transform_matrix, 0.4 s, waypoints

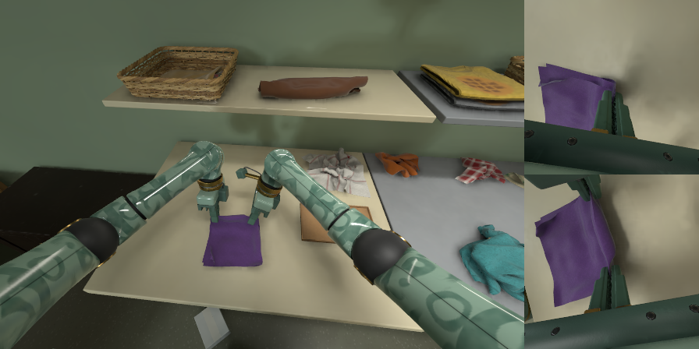R 473 73 855, -24 34 -91, 97 1 -25, 3. L 469 188 855, -25 -1 -97, 97 -1 -25, 3. Base. Head 6 46. Camera 136 8 1405, 69 7 -72, 10 -99 0
right matrix: 0.081 0.967 -0.240 0.473 0.940 0.006 0.342 0.073 0.332 -0.253 -0.909 0.855; gripper: 0.003
left matrix: 0.005 0.969 -0.246 0.469 1.000 -0.007 -0.008 0.188 -0.010 -0.245 -0.969 0.855; gripper: 0.003
base: 0.000 0.000 0.000
head: 0.101 0.800

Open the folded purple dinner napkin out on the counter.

right matrix: 0.088 0.962 -0.259 0.485 0.940 0.006 0.341 0.073 0.330 -0.274 -0.904 0.847; gripper: 0.005
left matrix: 0.005 0.964 -0.265 0.481 1.000 -0.006 -0.004 0.187 -0.005 -0.265 -0.964 0.846; gripper: 0.000
